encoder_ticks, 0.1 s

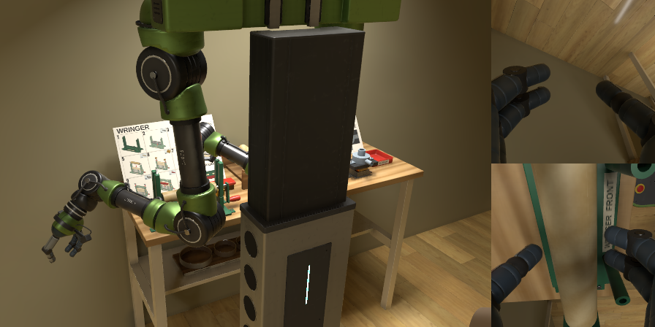R joints -35 7 101 -20 -73 -143, 495 37 109, 0 6 -100, -100 0 0, 55, tips 0 -37 146, 12 36 147, -12 35 147. L joints 35 -15 114 -45 -77 -89, 332 503 75, 23 25 -94, -47 87 12, 40, tips 0 29 145, 12 -28 146, -12 -28 146. Torso joints 712. Base. Camera -869 536 840, 81 -43 -40, -46 -89 1
1647,2125,3193,1818,1223,417,55,0,-37,146,12,36,147,-12,35,147,2448,1879,3342,1535,1173,1035,40,0,29,145,12,-28,146,-12,-28,146,712,0,0,2048

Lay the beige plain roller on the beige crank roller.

1647,2141,3244,1824,1160,393,57,0,-38,146,12,36,147,-12,37,147,2448,1879,3342,1535,1173,1035,40,0,29,145,12,-28,146,-12,-27,146,712,0,0,2048
